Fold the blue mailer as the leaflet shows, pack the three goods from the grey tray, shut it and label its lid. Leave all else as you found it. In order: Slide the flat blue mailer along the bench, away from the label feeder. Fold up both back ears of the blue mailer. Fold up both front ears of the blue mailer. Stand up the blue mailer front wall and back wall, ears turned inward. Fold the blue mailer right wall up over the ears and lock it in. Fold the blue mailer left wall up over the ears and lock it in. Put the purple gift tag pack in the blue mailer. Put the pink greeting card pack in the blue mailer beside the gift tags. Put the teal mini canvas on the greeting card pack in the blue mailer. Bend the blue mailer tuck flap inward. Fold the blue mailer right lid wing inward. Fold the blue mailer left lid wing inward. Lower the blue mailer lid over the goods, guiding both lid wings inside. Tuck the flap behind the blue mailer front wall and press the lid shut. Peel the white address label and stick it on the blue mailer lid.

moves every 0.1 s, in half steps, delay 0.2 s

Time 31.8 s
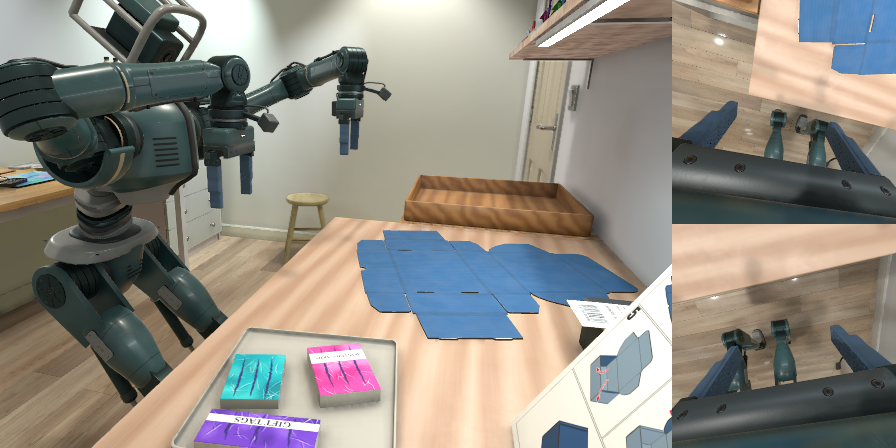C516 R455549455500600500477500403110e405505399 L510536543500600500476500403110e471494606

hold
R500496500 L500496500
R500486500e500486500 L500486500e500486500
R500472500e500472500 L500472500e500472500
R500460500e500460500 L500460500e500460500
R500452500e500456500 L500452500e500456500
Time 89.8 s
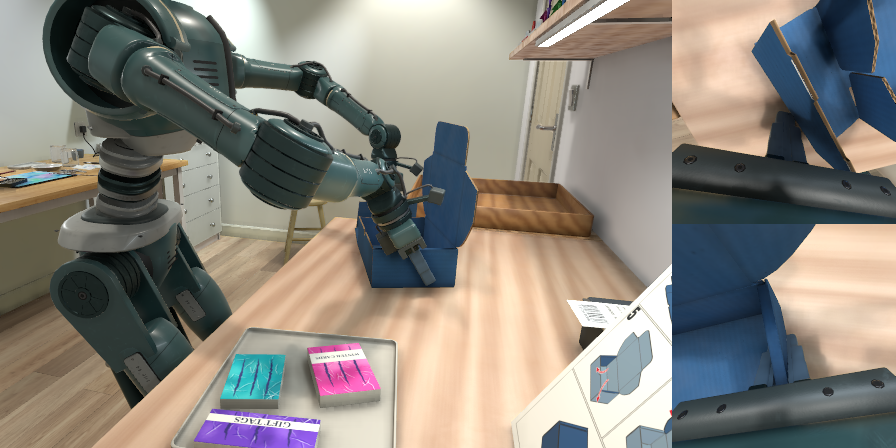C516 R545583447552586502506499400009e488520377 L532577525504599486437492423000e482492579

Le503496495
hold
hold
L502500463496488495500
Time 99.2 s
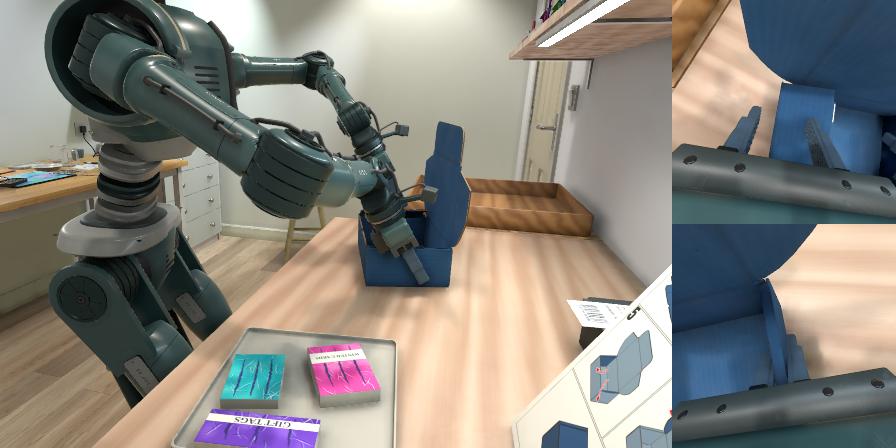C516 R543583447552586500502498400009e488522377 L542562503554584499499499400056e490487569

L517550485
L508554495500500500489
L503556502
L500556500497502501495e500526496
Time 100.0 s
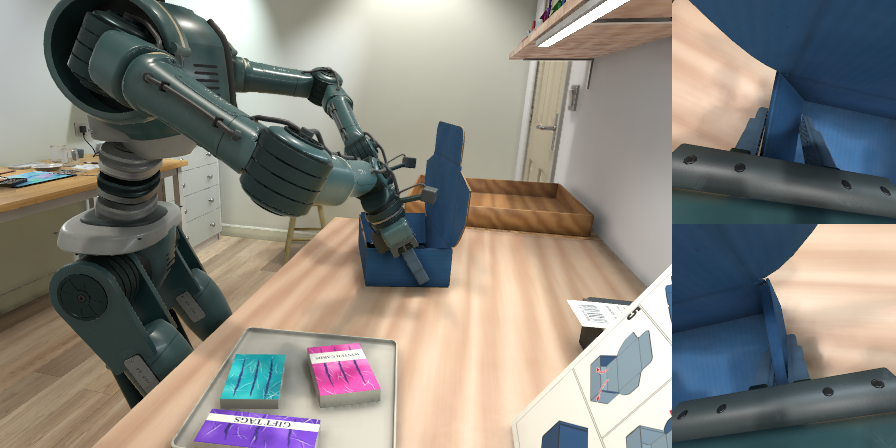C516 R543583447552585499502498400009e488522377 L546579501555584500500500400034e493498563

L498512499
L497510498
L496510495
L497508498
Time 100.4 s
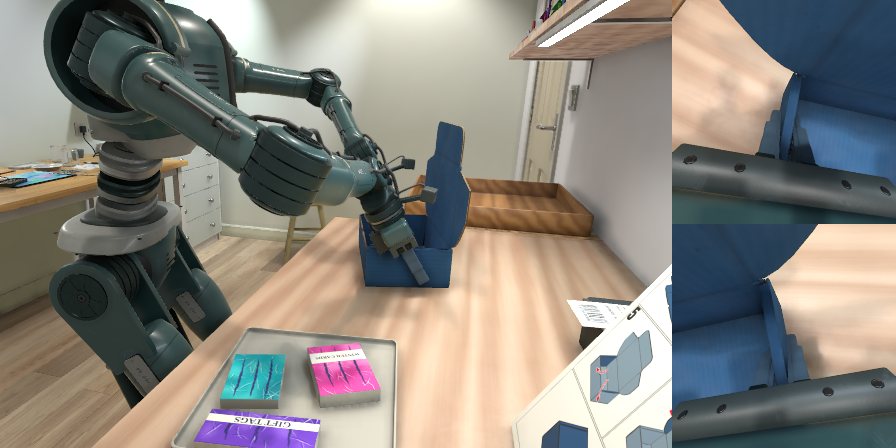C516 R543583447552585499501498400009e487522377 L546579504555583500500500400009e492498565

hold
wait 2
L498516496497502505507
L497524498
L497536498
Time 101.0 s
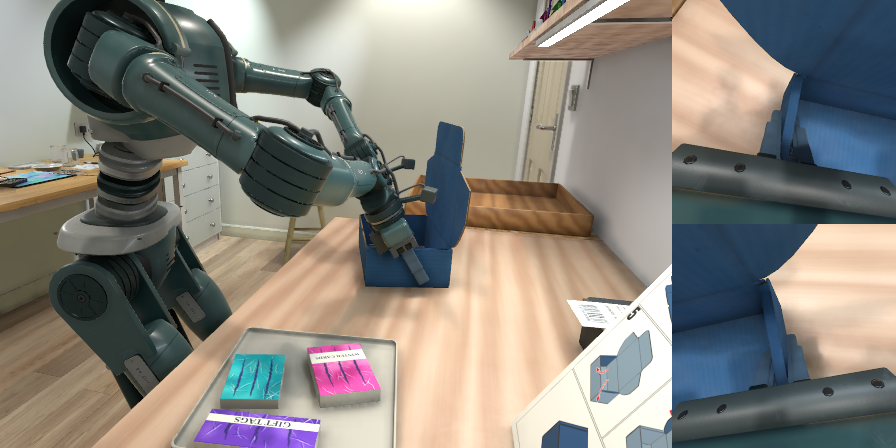C516 R543583447552585499501498400009e487522377 L546579504555583501500501400008e492498565

L497546498498502503507
L497548498
L498548496496504502500
L498546496
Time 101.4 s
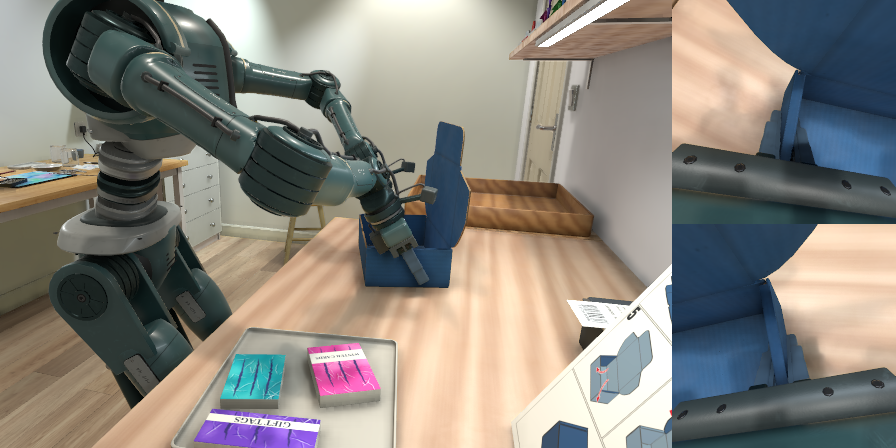C516 R543583447552585499501498400009e487522377 L546581504555584501501500400009e492500564

L498542496497504501507
hold
hold
R496520500 L485520493498502499490e498504503
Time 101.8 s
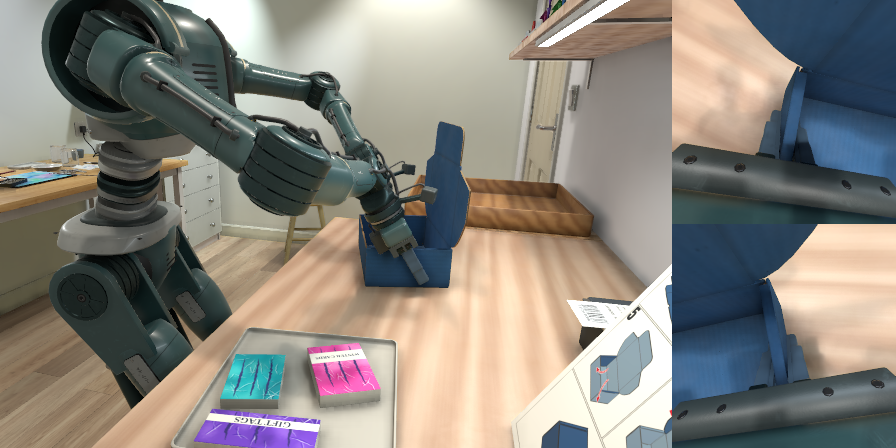C516 R542583447552585499501498400009e488522377 L545582504554584500501500400010e492500564

R492512497 L473504490e498498503
R475510491 L457500482e497502505
R462508485500500496540 L448498477497506498521
R471506489499502494540 L462494481
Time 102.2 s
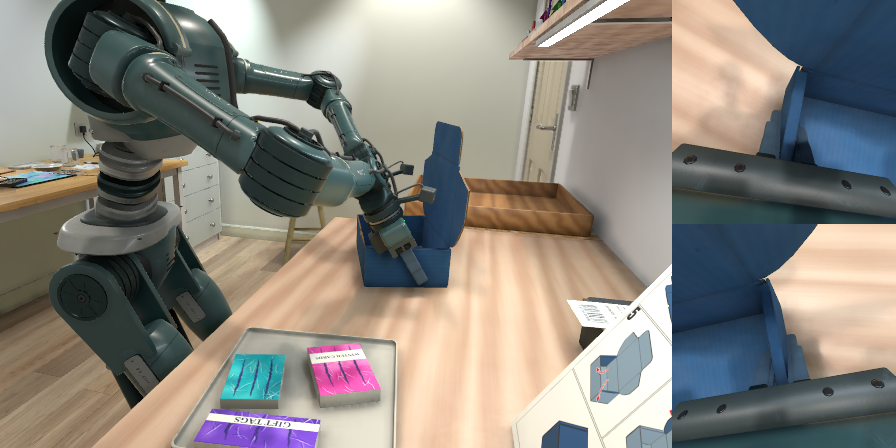C516 R541583447552585500503498400009e486522375 L542582504553585502503500400009e492499565

R489502495498502496540 L482488487
R491486499498502499540 L492478497498504499500
R485462498499502502540 L487458501
R474430496499500502540 L476432504499502502500e491458522
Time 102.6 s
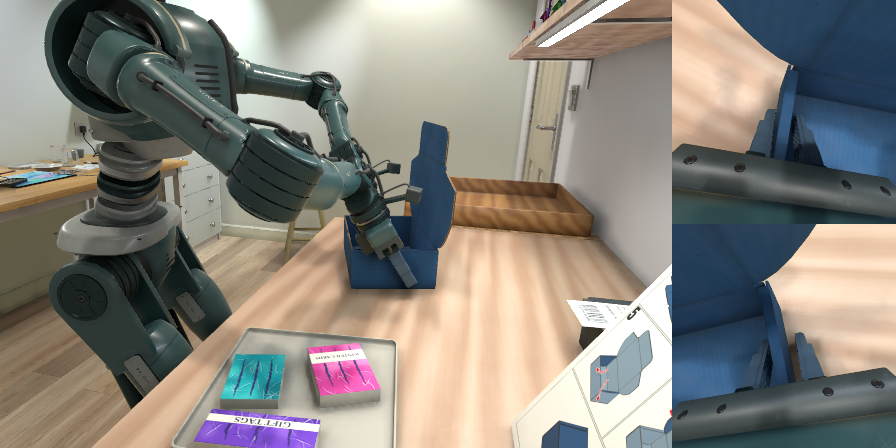C516 R536583445553585500503498400037e485522373 L536581501553585500501499400030e491499566

R463412491500500504540e504458479 L469418508500504504500e487444527
R449422468498500511540 L468422527501512506500
R439444443499500516540 L468436551503524507500
R432468424500500519532 L470458569506534506500
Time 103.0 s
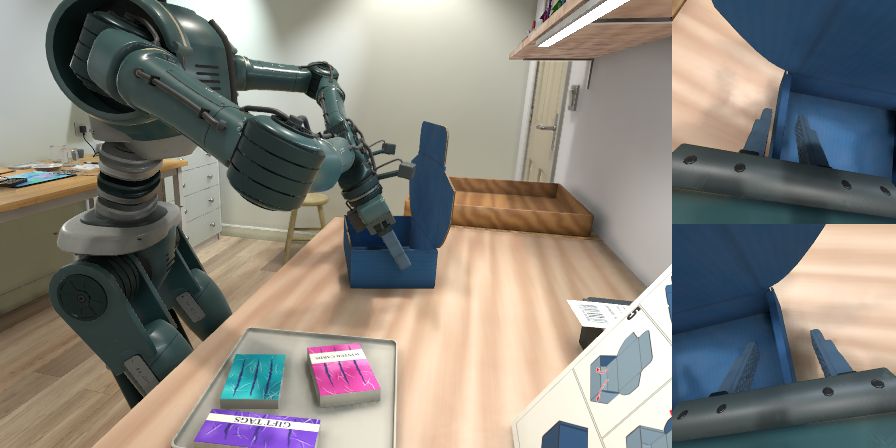C516 R530567443551586500503498400073e484515368 L531566502552586498498499400030e487489573

R429482415499500521500 L474472574505538503500
R429490410499500521500 L477480578505538503500
R429490410499500521500 L478482576504536505500e409484565
R431490411499500521500 L482486562505530503500e425490547
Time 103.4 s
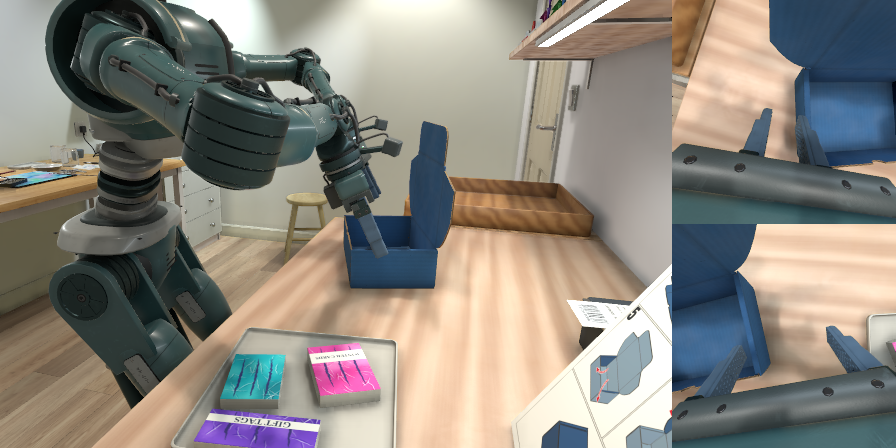C516 R516561427539592499503498400109e471508352 L525557516547587488474501403030e470483590

R430490413499500521500 L488490542503522502500e448494529
R431488411499502521500 L493496522502512501500e471502515
R433488412499502521500 Le493500503
R431490414499500521500
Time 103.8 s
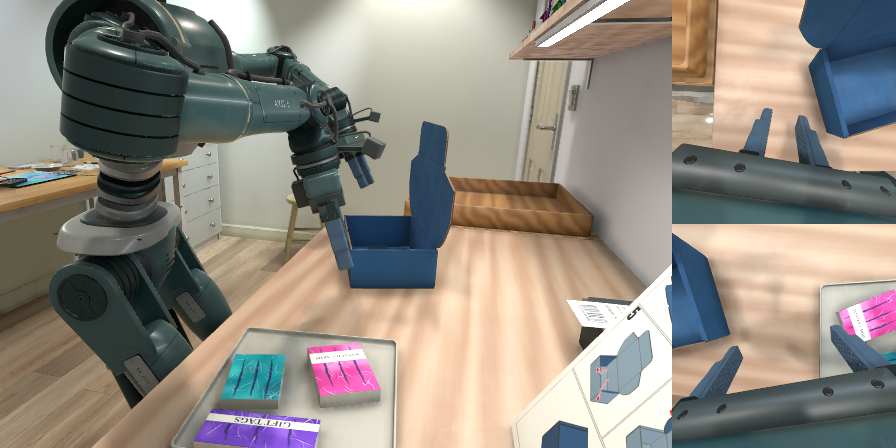C516 R502558408525597499503498400110e451499340 L521554528542589482456502410030e458482597

R431490414500500522500
R431490414500500522500
R435488416500500519500e393462501
R449490435499500513500e420476506
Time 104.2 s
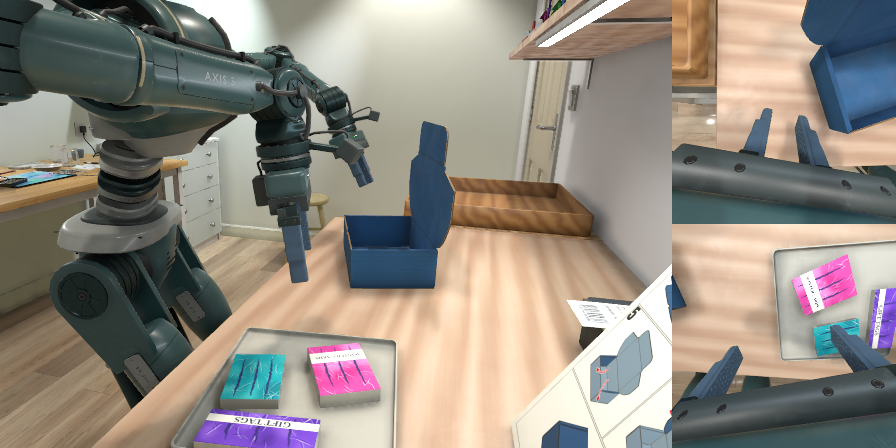C516 R487556389510599499503499400110e427488335 L521554528542589481455503411030e458481597

R468494456499500509500
R485498479498500506500
hold
hold
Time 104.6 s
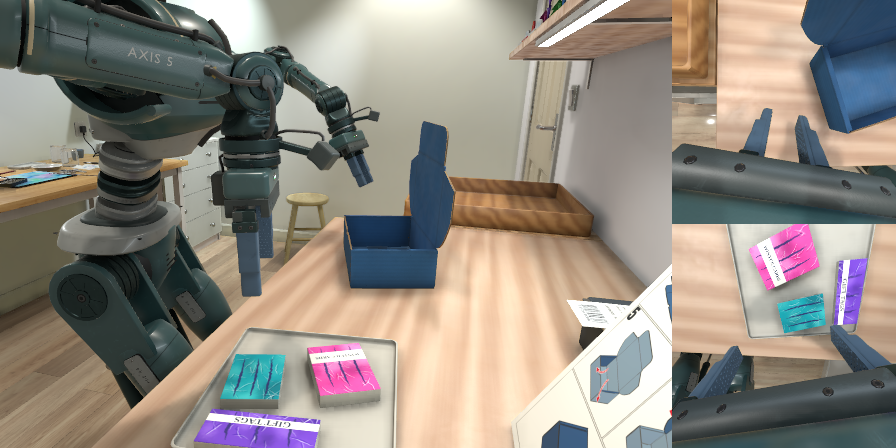C516 R478554377502600499503499400110e415484336 L521554528542589482455503411030e458482597

hold
hold
R502510485500502500460
R505522470500504500460
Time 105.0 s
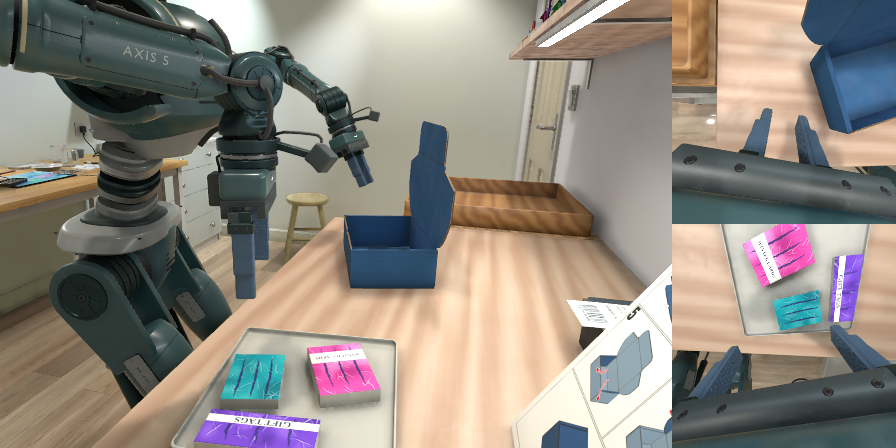C516 R478554377501600498503498400110e415484336 L521554528542589482455503411030e458482597

R508536450500508500460
R510546435500510500462
R510552428500510500500
R511554427499508497500
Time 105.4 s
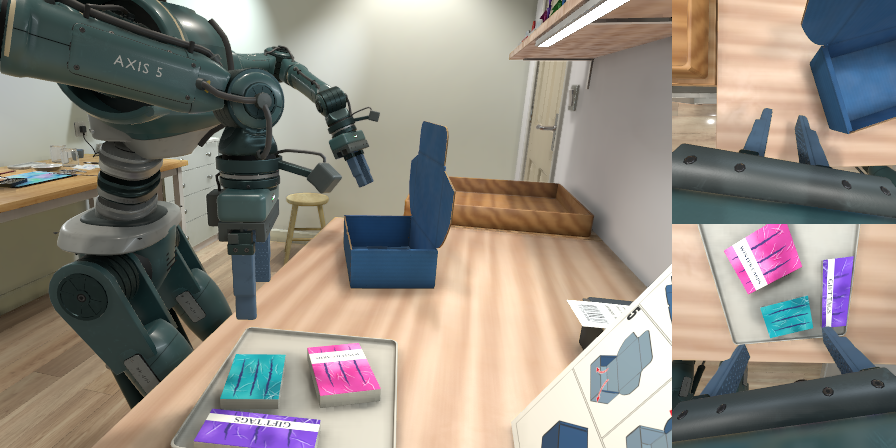C516 R479561367500600498498498400082e414483337 L521554528542589482455503411030e458482597

R511554427499508497500
R511550431500510500500
R507538448500508500500
R505526465
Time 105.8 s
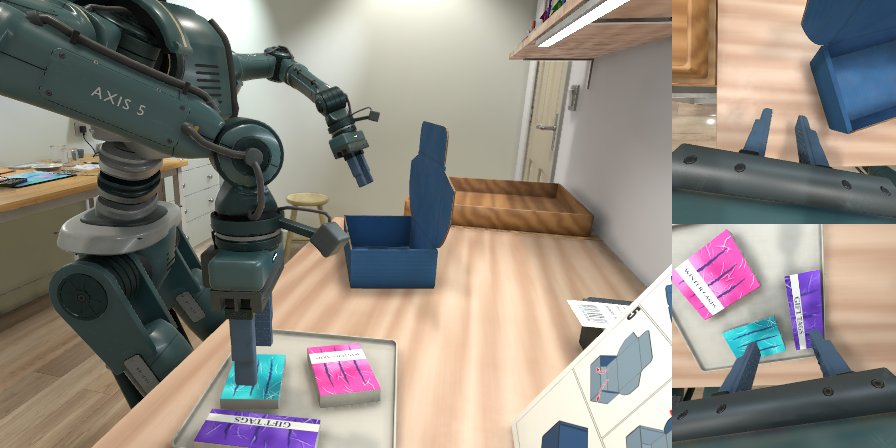C516 R481572352501600499492499400062e415483336 L521554528542589482455503411030e458482597

R504512483498502499500
hold
hold
hold
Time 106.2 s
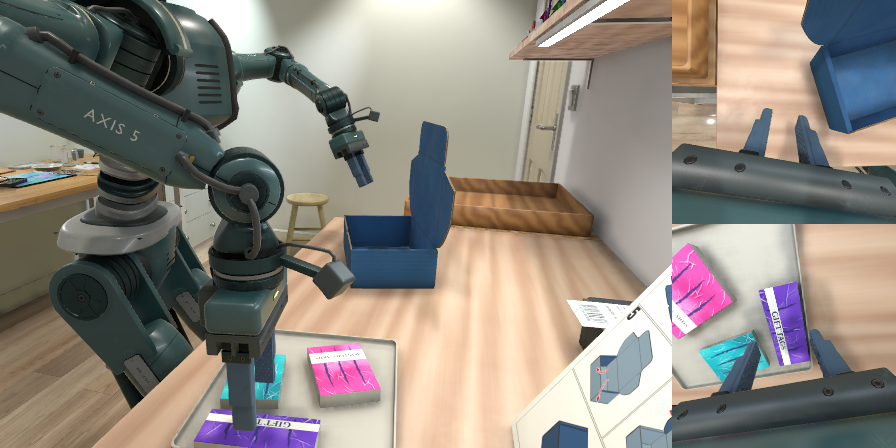C516 R482576348501600498490498401062e416483336 L521554528542589482455503411030e458482597

hold
hold
hold
R497500501
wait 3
R504516493502500501500
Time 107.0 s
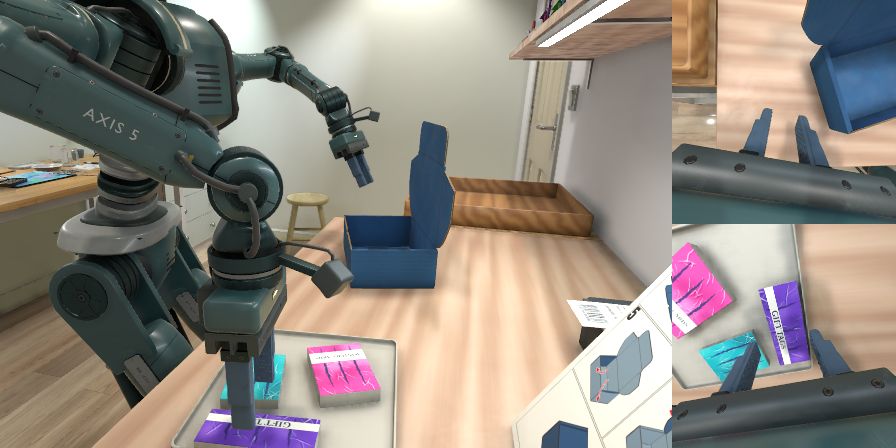C516 R482576348501600498490498401062e416483336 L521554528542589482455503411030e458482597

R509534486
R506542490502502501500
R502538497500502500496
R500526500
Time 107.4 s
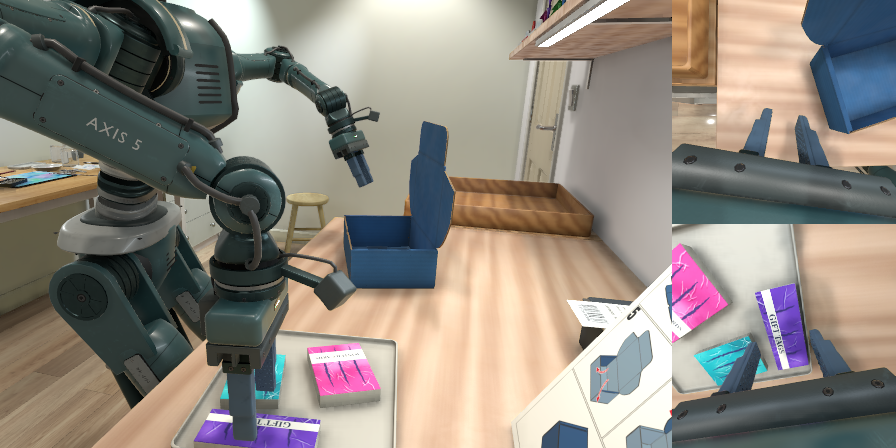C516 R483580346500600499490499401062e419485336 L521554528542589482455503411030e458482597

R500512500500500500496
hold
R501504503502500501496
hold
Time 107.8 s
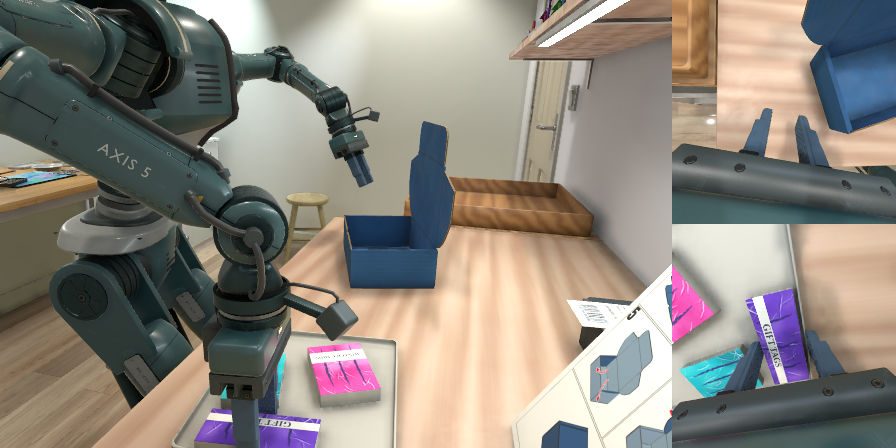C516 R483584346500600498489499401054e421486336 L521554528542589482455503411030e458482597

R501504503500500500496
hold
R501504503503498499496
hold
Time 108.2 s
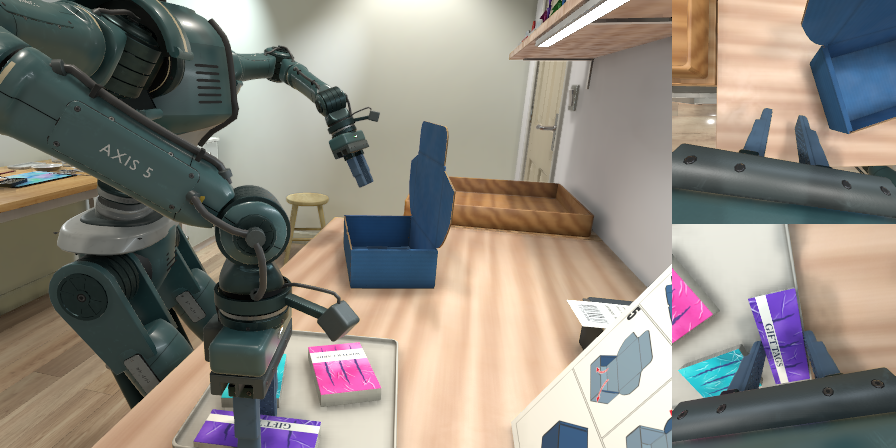C516 R483584346500600498489498401048e421486336 L521554528542589482455503411030e458482597

hold
R499484502
R501460506500498500496
R509434523500498500500
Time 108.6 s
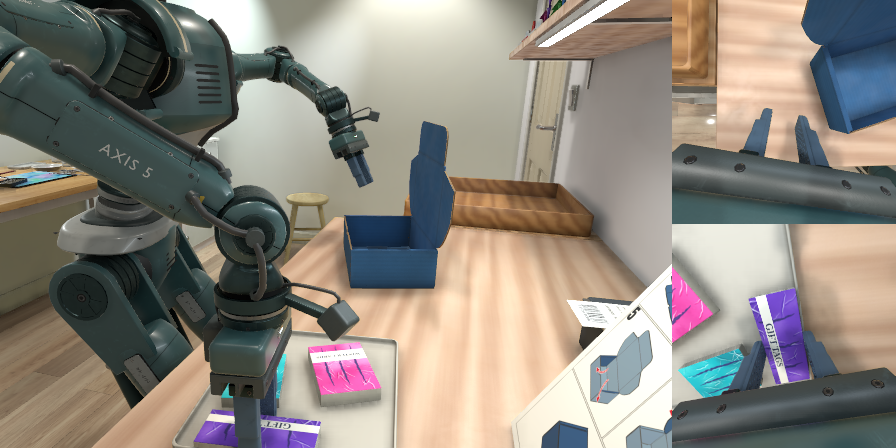C516 R483584346500600498489498401047e421486336 L521554528542589482455503411030e458482597

R518424547500498500500e487502501
R529442573500496500500
R538468593502496501500
R542482605502496501500
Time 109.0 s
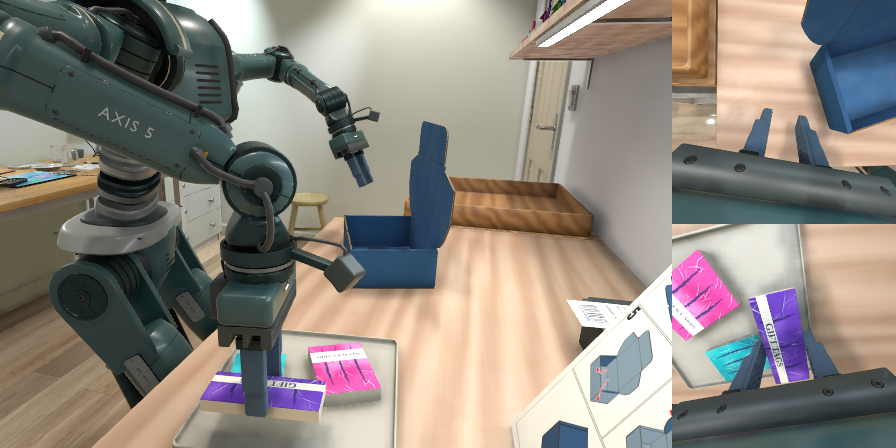C516 R485571352500600498491498400047e419486336 L521554528542589482455503411030e458482597

R544484606500496500500
R542484605500494500500
R542484605
R542484605502496501500
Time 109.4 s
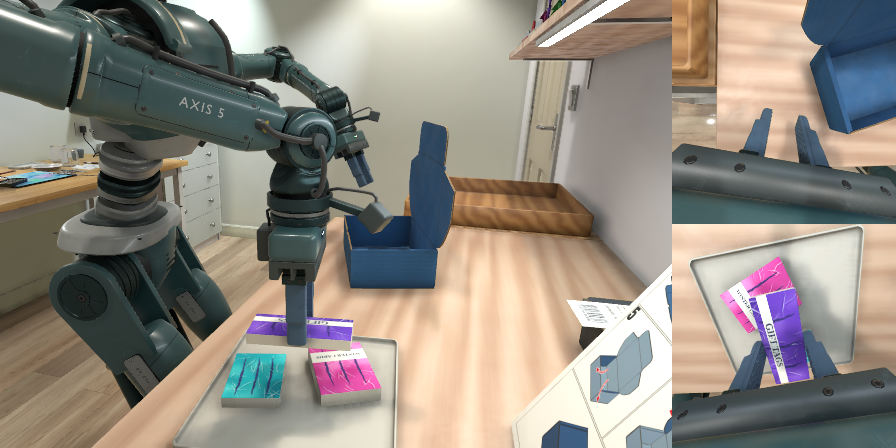C516 R494566374500600498494498400047e435492336 L521554528542589482455503411030e458482597

R543484603502496501500
R543484603500494500500e606526539
R542484605e607522549
R544484606501496498500e605518559
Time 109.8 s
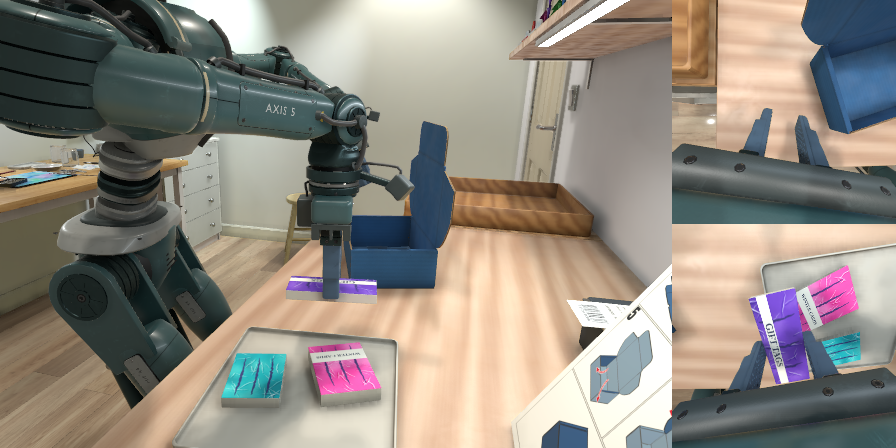C516 R503563396499600499497499400047e456500342 L521554528542589482455503411030e458482597

R542486605503496499500
R538490607502496501500
R535492610500496500500
R529496611
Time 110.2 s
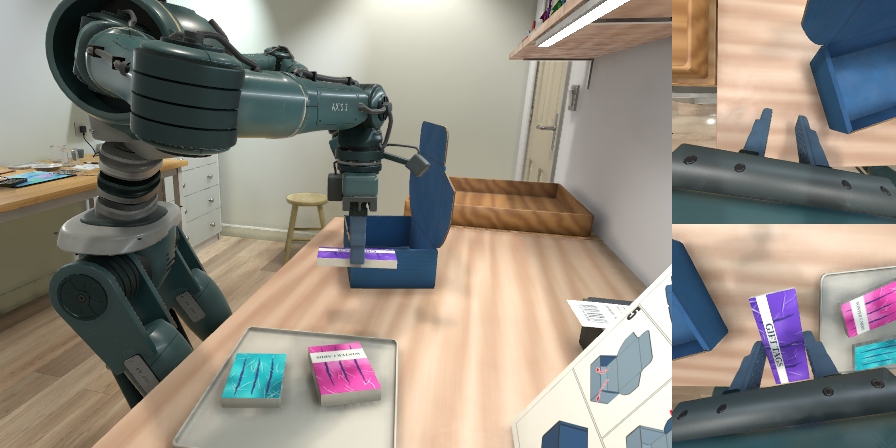C516 R512560419500600499500499400047e477504355 L521554528542589482455503411030e458482597

R526498611501498498500
R526500611503496499500e563506595
R526498611e557498597
R526498611500498500500e549498602
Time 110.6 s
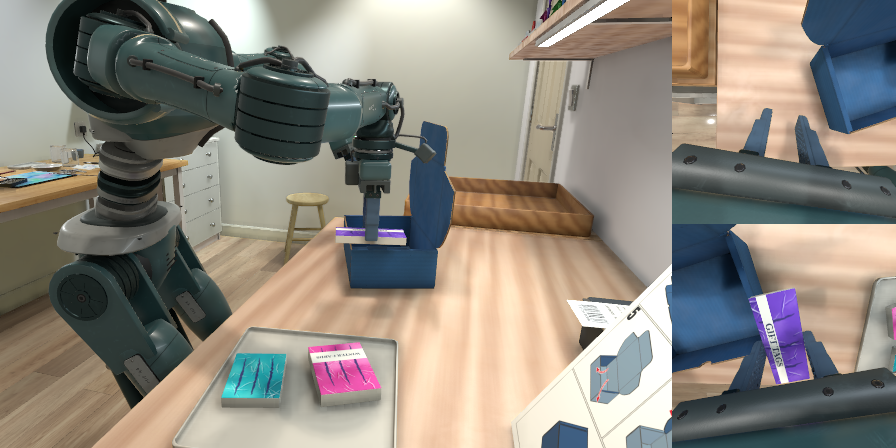C516 R518559443500600499502499400047e492506375 L521554528542589482455503411030e458482597

R525500610500498500500
R526500611
R526504609501498498500
R521528594501498498500
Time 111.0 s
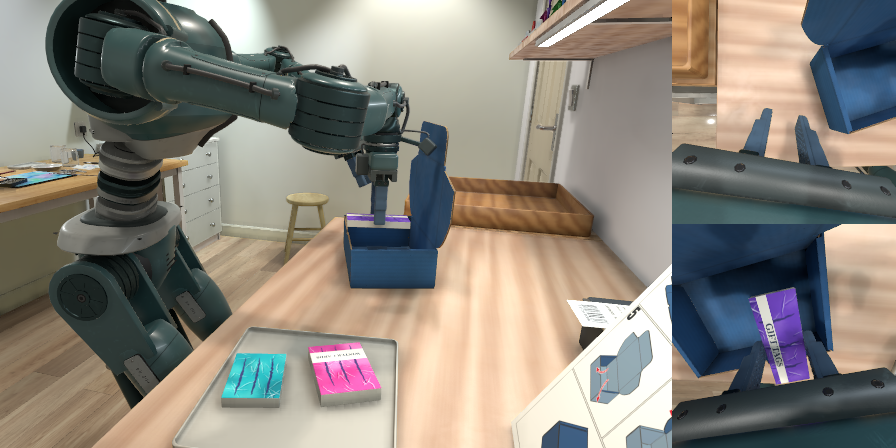C516 R523559466499600498504498400047e501506397 L521554528542589482455503411030e458482597

R516560572
R511592538
R504606512
R501588498e489536507
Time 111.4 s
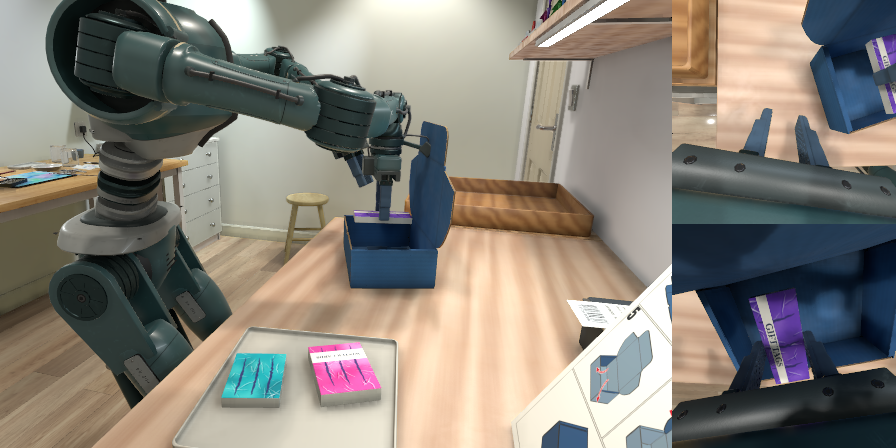C516 R526567484500600498505498400047e501511414 L521554528542589482455503411030e458482597

R499558497
R501534498
R501522498
R501510498500498500500
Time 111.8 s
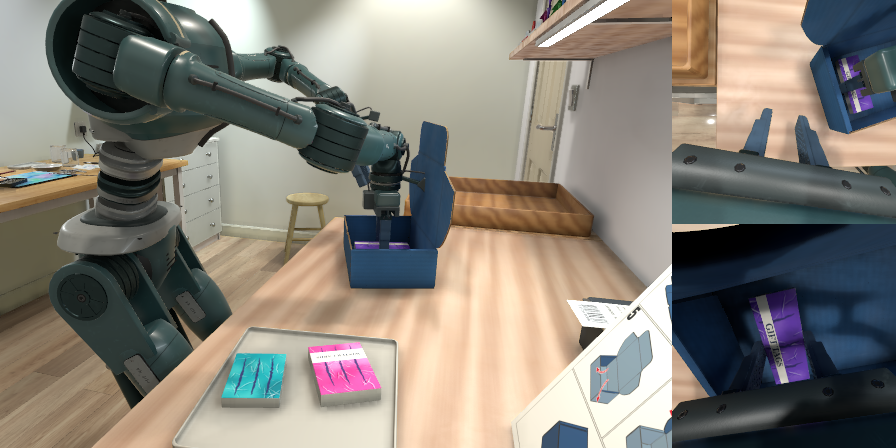C516 R526583485500600499505499400047e499517415 L521554528542589482455503411030e458482597

hold
hold
R500500500500500500500
hold
hold
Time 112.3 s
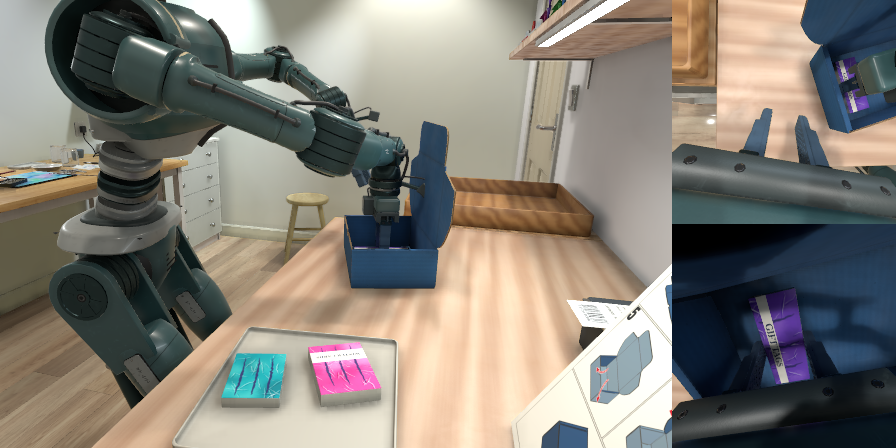C516 R527584485500600499505498400046e499518416 L521554528542589482455503411030e458482597

hold
R501500498500500500510
R501500498500500500509
hold
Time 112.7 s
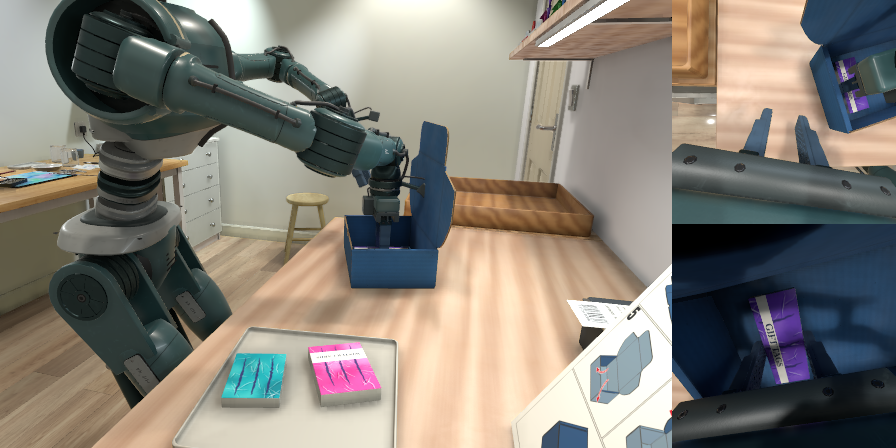C516 R527584485500600499505498400051e499518416 L521554528542589482455503411030e458482597

R500500500
hold
R499486502
R499468502
R500434500
R499406497
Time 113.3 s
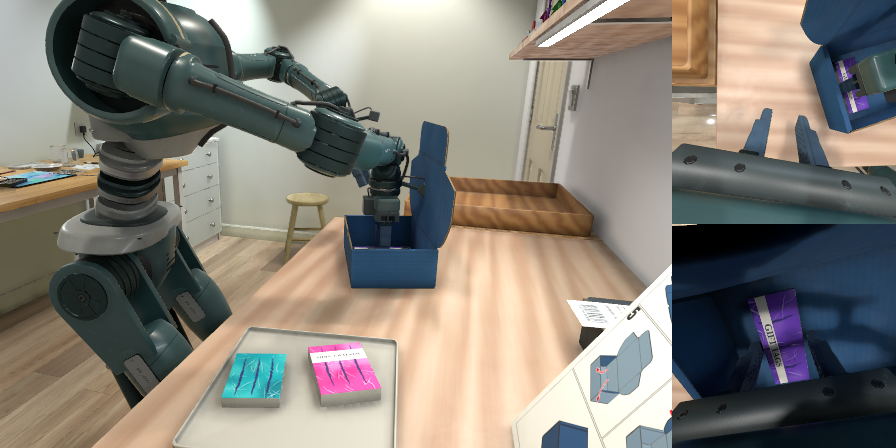C516 R527582485500600499505499400055e499516415 L521554528542589482455503411030e458482597

R496402476502504501500
R494420446499508502530e508462443
R491452416499514502500e498478418
R489482398500518500500e487492402
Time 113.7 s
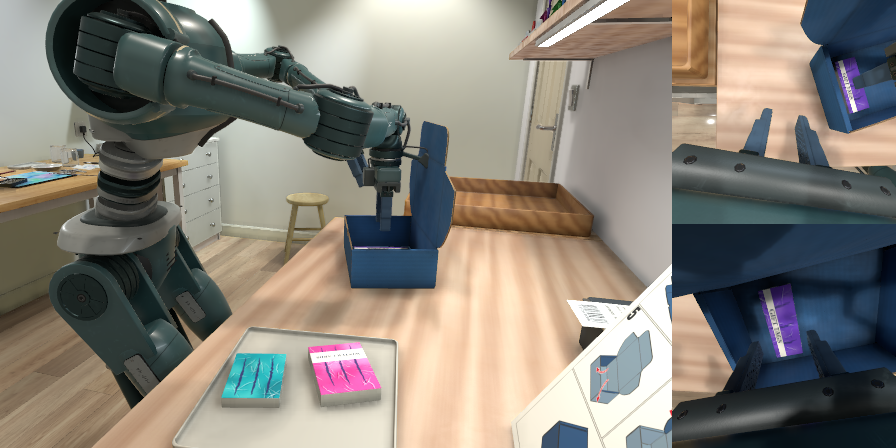C516 R526564482500600499503499400055e502508408 L521554528542589481455503411030e458482597

R485500389500520500500e474502391
R486502387499522502500e468498397
R486502387499522502500
R486502387500520500500
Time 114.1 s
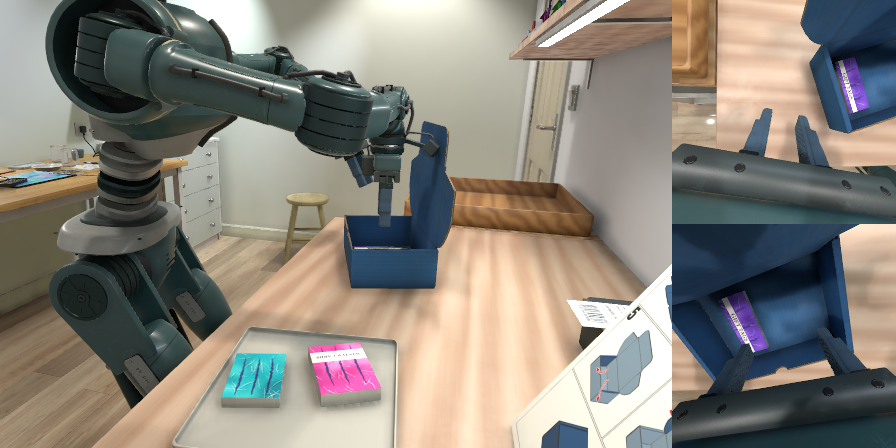C516 R524560460500600499490499400085e497507386 L521554528542589482455503411030e458482597

R486502387500520500500
R488500388499520502500
R484504390499524502500
R481506396500530500500
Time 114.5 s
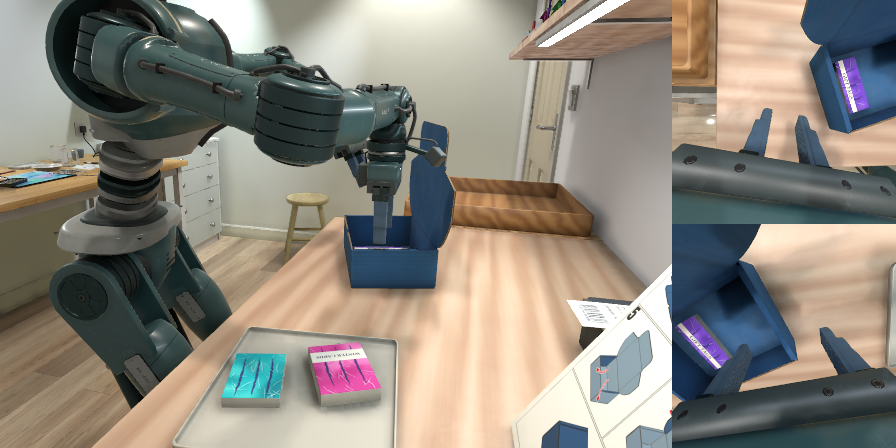C516 R522561436500600499475499403085e486507366 L521554528542589481455503411030e458482597

R477510405498536499500
R476514418498538499500
R477514428500538500500e442486454
R476514430500538500500
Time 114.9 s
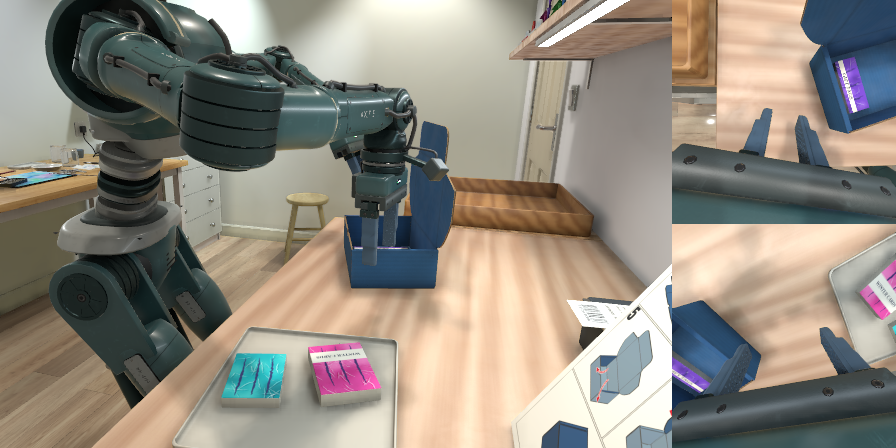C516 R518562415500600499454499411085e472505352 L521554528542589482455503411030e458482597

R476514430500538500500
R475516432500538500500
R476514430499540502500
R476514430500540500500
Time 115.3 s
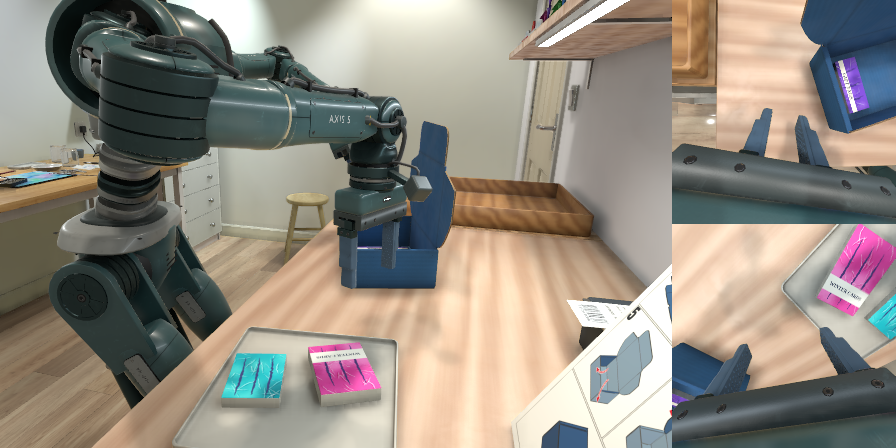C516 R513565400500600499431500428085e460502344 L521554528542589482455503411030e458482597

R476514430500538500500
R476514430500538500500
R476516433500538500500
R479520437500538500500
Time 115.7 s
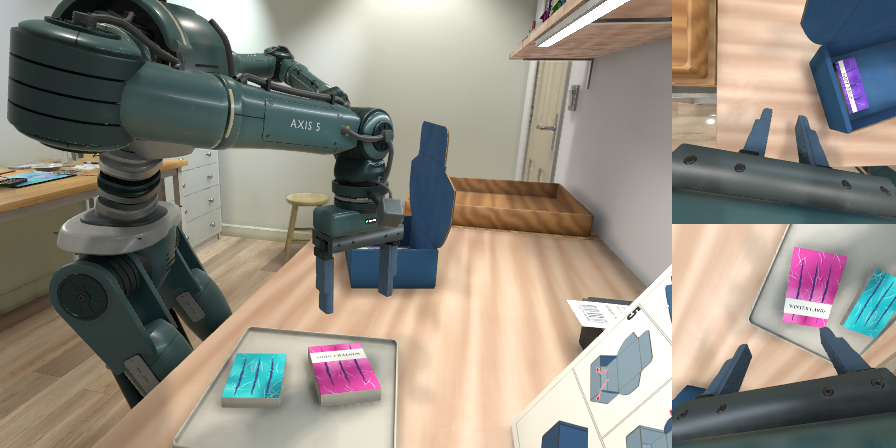C516 R508568385500600499413500450085e448499339 L521554528542589482455503411030e458482597

R484524454498534499500
R491528473498528499500
R496520491500516500500
R499508497
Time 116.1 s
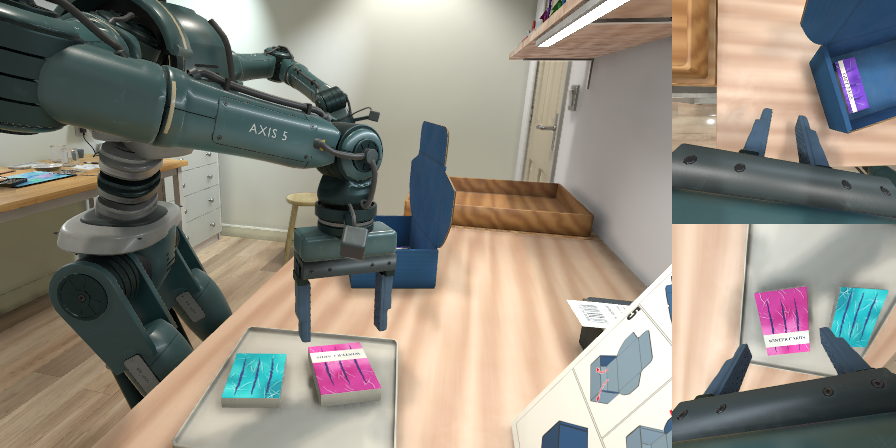C516 R504573374500600499403500474085e441496337 L521554528542589482455503411030e458482597

hold
hold
R501524503
R502548504
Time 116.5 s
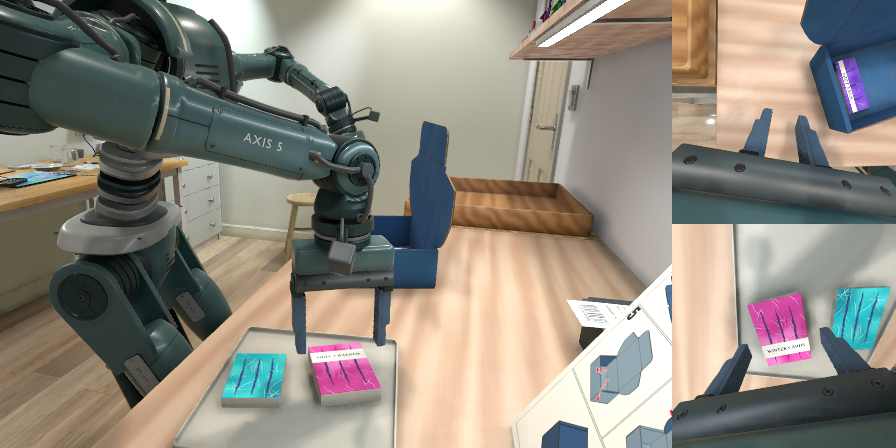C516 R504575373500600499402500479085e441497337 L521554528542589482455503411030e458482597

R501554503499498502500
R500542500498498499496
R500526500
hold
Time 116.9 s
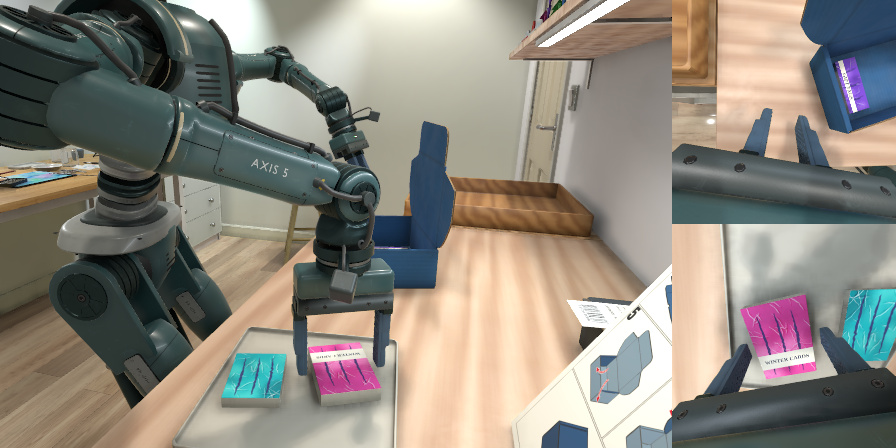C516 R504584374500600498402500478085e444500338 L521554528542589482455503411030e458482597

R501502498500500500496
hold
R500500500500500500496
hold
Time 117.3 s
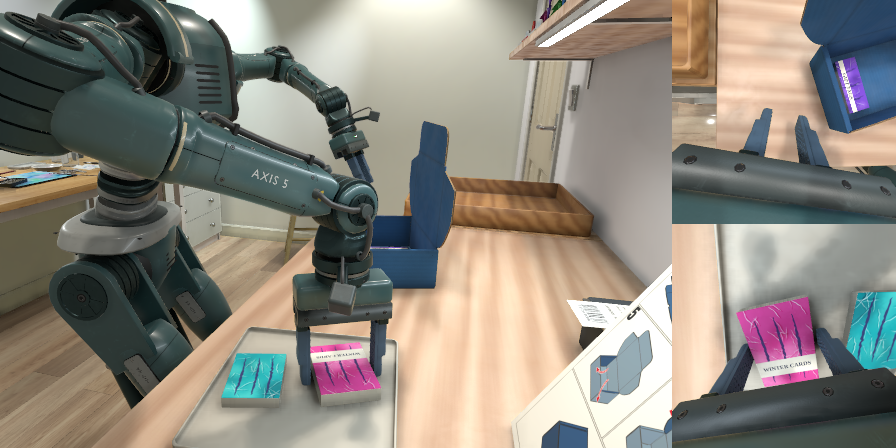C516 R504586373500600498402500478077e444500338 L521554528542589482455503411030e458482597

R500500500500500500496
hold
R500500500500500500496
hold
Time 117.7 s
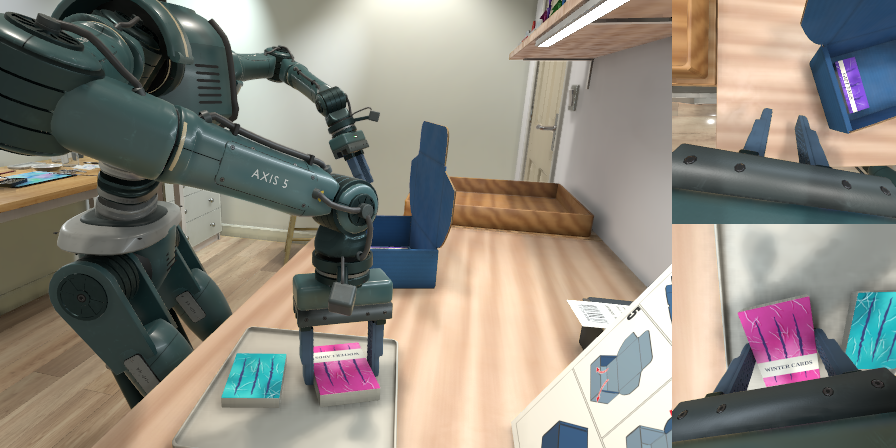C516 R504586374501600498402500478069e444500338 L521554528542589482455503411030e458482597

R500498500500500500496
R500480500500498500500
R501456503500494500500
R505432515500484500500
R510422530499474502500
R517438548499466502500
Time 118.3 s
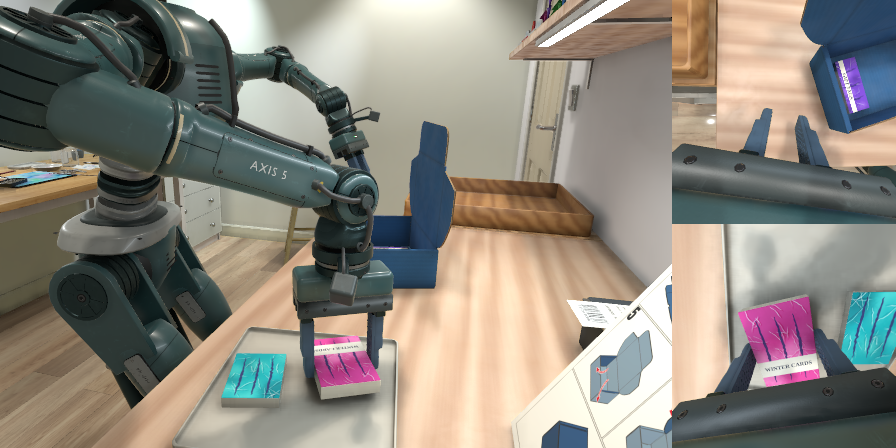C516 R504580374501600498403500475069e442498337 L521554528542589482455503411030e458482597

R521464563499462502500e545510512
R524480570502460501500e555514518
R524484570502460501500e557516522
R524486570500460500500e559518526
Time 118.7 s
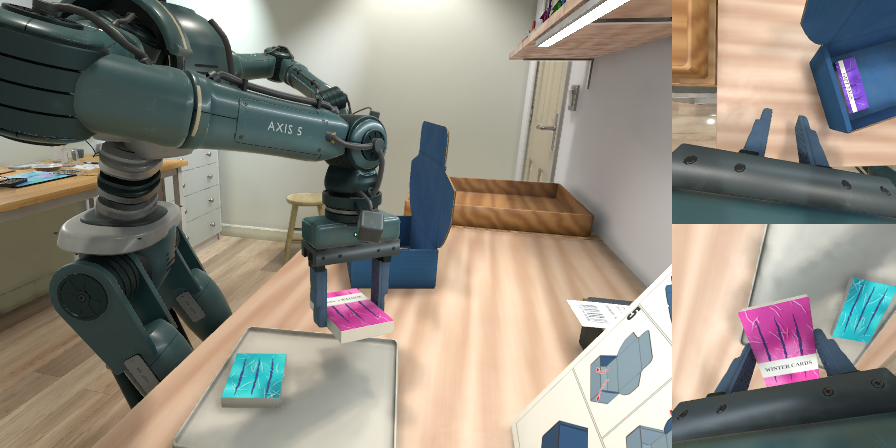C516 R508568385500600498412499452069e450500340 L521554528542589482455503411030e458482597

R524486570500462500500e562516530
R524486570500462500500e559514530
R524484570500462500500e558510532
R525484568500460500500
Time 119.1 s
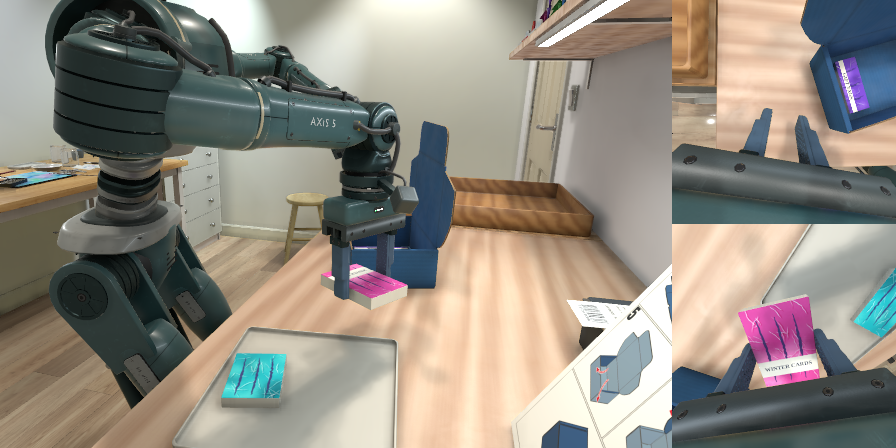C516 R513565400500600498430499429069e463503346 L521554528542589482455503411030e458482597

R524484570502460501500
R524486574502462501500
R524486582500462500500
R525490594500464500500
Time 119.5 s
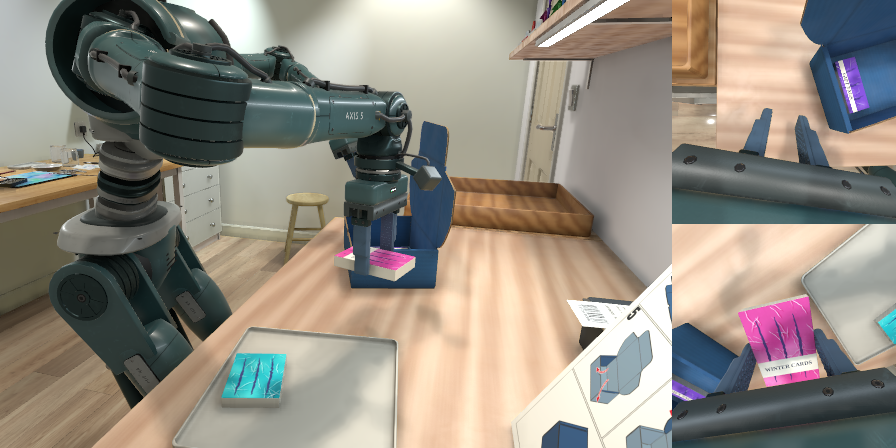C516 R518562415500600499453499412069e475505354 L521554528542589482455503411030e458482597

R523494605500466500500
R520498610500468500500e565504584
R520498610501468498500e559500590
R521498613501470498500e553500595
